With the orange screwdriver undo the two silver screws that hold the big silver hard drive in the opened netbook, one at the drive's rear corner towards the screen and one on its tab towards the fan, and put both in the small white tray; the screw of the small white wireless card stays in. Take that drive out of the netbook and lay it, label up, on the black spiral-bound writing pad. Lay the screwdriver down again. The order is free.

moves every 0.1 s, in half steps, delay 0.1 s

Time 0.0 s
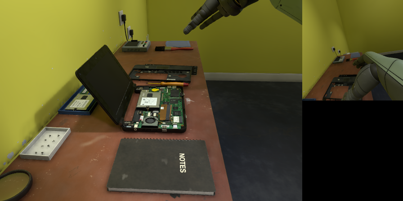C529 R533533435432566531534491593115t519487648i527625649m505626650r484626645e612529322

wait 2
Ri501500500m501500500r500488501
Ri502500500m502500500r500451492
Ri503500500m502500500r502430465
Rm502500500r503440438
Rr504472444
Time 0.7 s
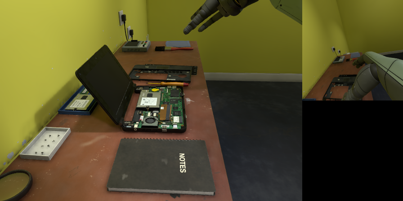C529 R532533435432566531534491593115t519487648i529625649m507626650r483577636e612529322

hold
Rr500500491
Ri500499500
R498504501499500498500t500504501i500494501m500496500
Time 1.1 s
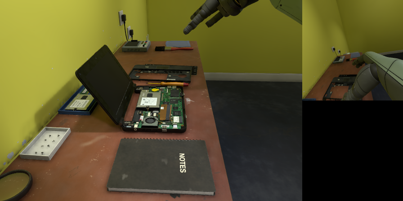C529 R533533435432566531534491593115t519487647i530625649m508626650r487549580e612529322

R496508501498498492500t500507501i500491501m500493500
R492518502494496485500t500510501i500489500m500490500
R486528504492496477500t500510500i500489500m500489500
R483536505489496472500t500510500i500490500m500489500
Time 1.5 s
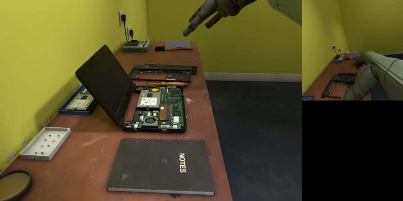C529 R532535435435570529533491594104t520494649i530615650m508619650r487549580e611529324

R481538505488494470500t500510500i500490500m500489500
R481540505488494468500t500511500i500489500m500489500
R483540505488494468500t500511500i501489500m500489500
R483540505490494468500t500511500i501489500m500489500
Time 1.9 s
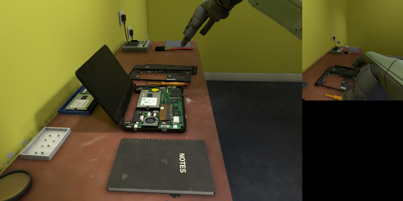C529 R528545435452585520527493596077t520507649i530602650m508605650r487549580e604529332

R481540505490494468500t500510500i500489500m500489500
R479540506488494468500t500510500i500489500m500489500
R481542505488494468500t500509500i500489500m500489500
R481544505489496472500t500509500i500494500m500489500
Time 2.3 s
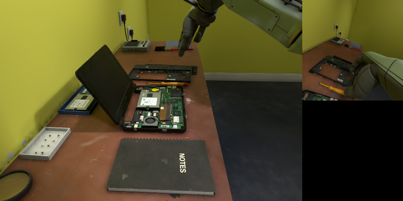C529 R525554436473596511521495598051t520520649i531588650m508591650r487549580e595528341

R480546503492496475500t500510500i500494500m500495500
R480548503493496479500t500510500i500496500m500495500
R480548503493496481500t500502499i500496499m500497499r500500499
R485540504495498487500t501512497i499492498m500490498r500500497
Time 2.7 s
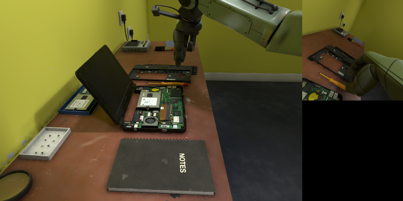C529 R522565437492600503518498598030t520531649i531579650m508581650r487549580e587526347

R490528503498498492500t500501500i500499500m500498500r500500499
R494514502499498496500t500506499i500498500m500498500
R498504501t501514496i499495498m500495498r500500498
Rt499498501i500502501m500502501r500500501
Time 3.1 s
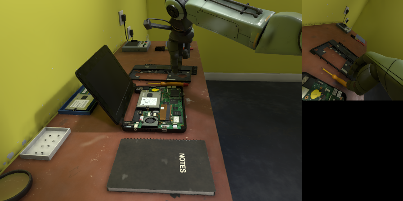C529 R519572437500600500516500599020t520537648i531575649m508576649r487549579e583525350

Rt499494502i500504501
Rt499490503m500505502
R499502498t500493501i500505500m500505500
R499508498502500499500t500492500i500507500m500507500
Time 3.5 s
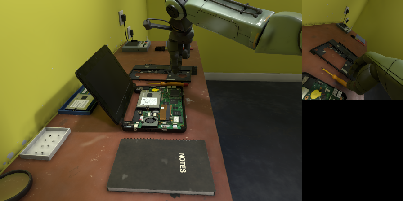C529 R519572437500600500516500599022t519536648i530577650m508577650r487549579e583525350

R501518498506500498500
R501526496508500500500
R498530494510500499500
R501534496510500499500
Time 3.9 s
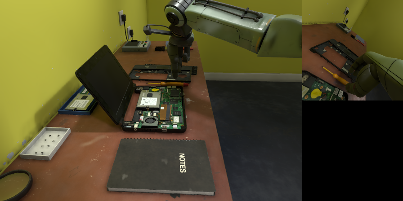C529 R519575437500600504516496599036t519528649i530584650m508584650r487549580e584525348

R501528496508500498500
R499520496506500498500
hold
R502504499
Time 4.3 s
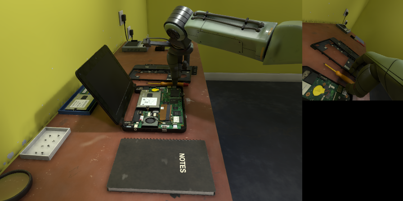C529 R519581436502599510516490598037t519528648i530584650m508584650r487549580e585526346

hold
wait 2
R500500500
R500498500t500502501i500498500m500498500
R501496502t500504500i500495500m500495500
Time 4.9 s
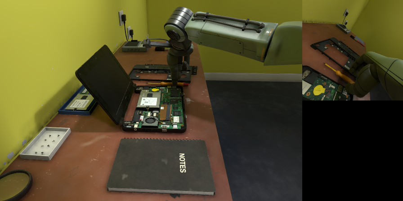C529 R519581436501599510516490598037t519528648i530584650m508584650r487549580e585526346

Rt501508499i500496500m500496499r500500499
Rt502520495i499491498m500490497r500500497
R501500502t499500500i500499500m500499500r500500501
Rt500501500i500498500m500498500r500500501
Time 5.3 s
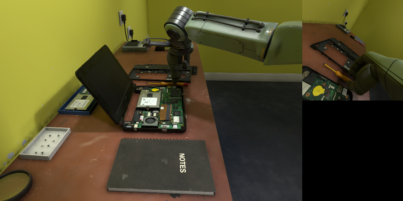C529 R519581436502599510516490598016t521542646i530576649m508576648r487549578e585526346

R500500500t499491502i501503501m500504501
R500502500
R500510500m500502501
R500520500i500501500
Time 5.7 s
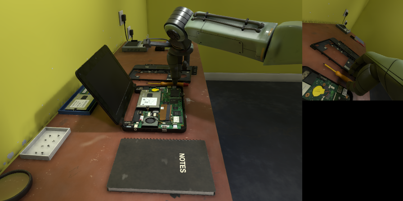C529 R519581436502599510516490598025t519534648i531578650m508579649r487549579e585526346

R500522500
R501520498t500497501
R501516498
R501514496t499493502
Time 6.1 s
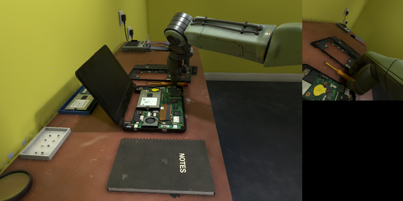C529 R519585437501599510516490598022t520539647i531579650m508580650r487549579e585526346

Rt499491502
R501510496t499494502i500499500m500498500
Rt500499501i500496500m500494499
Rt500502501m500494500
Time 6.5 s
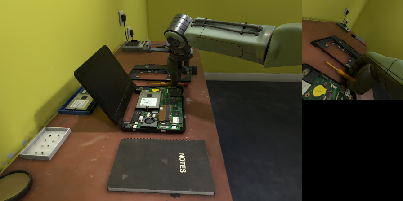C529 R519586437501600510516490598022t519538648i531579650m508579650r487549579e585526346

Rt500503501i500495500m500495500
Rt500503500i500495500m500495500
Rt500504500i500495500m500495500
Rt500500499i500495500m500499500
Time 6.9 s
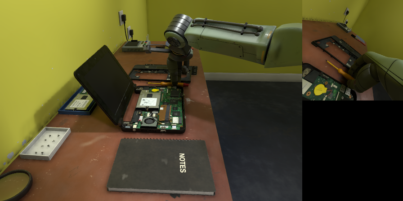C529 R519586436501600510516490598013t519540649i531573650m508572650r487549579e585526346

Rt500503499i500499499m500499499
Rt501507498i499499499m500497498r500500498
Rt501512497i499497499m500495498r500500496
Rt501511497i499497499m500496498
